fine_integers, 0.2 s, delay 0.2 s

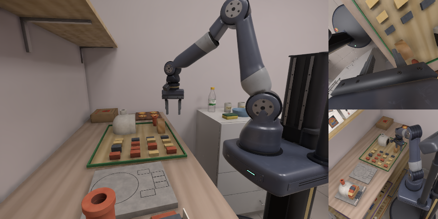R 320 -302 136, -1 0 -100, 91 -42 -1, 53. Base. Camera 592 465 335, -27 -94 -22, -96 28 -1
32030,-30162,13599,-26430,-16866,112,5251,0,0,0

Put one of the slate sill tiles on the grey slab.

37617,-27736,10343,-23954,-20189,38,5251,13,-14,-1
